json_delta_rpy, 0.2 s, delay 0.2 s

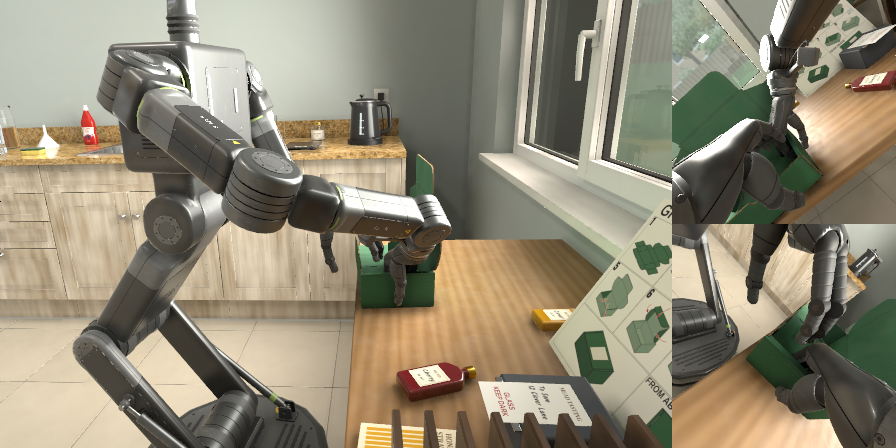R 449 -80 786, -1 0 -100, -40 92 0, 10, tips 14 42 123, 21 68 126, 4 65 125, -12 63 122, -28 86 110. L 361 -70 860, 33 0 -94, -94 0 -33, 80, tips 15 0 124, 21 -93 125, 3 -97 128, -13 -94 122, -28 -95 107. Base. Camera 524 -955 1216, -21 93 -29, 98 21 -3

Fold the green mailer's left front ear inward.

{"right": {"position": {"x": -4.5, "y": 18.4, "z": 31.4}, "rotation": {"roll": 0.2, "pitch": 0.0, "yaw": -3.7}, "grip": 0.55, "thumb": {"thumb_x": 1.0, "thumb_y": -15.7, "thumb_z": 1.0}, "index": {"index_x": 0.0, "index_y": 10.3, "index_z": -0.1}, "middle": {"middle_x": 0.0, "middle_y": 12.2, "middle_z": 0.5}, "ring": {"ring_x": 0.0, "ring_y": 7.4, "ring_z": 0.0}, "little": {"little_x": -1.0, "little_y": 10.7, "little_z": -5.0}}, "left": {"position": {"x": -4.2, "y": 45.6, "z": 7.5}, "rotation": {"roll": 0.1, "pitch": 2.2, "yaw": 0.7}, "grip": 0.83, "middle": {"middle_x": 0.5, "middle_y": 1.0, "middle_z": -0.5}}}
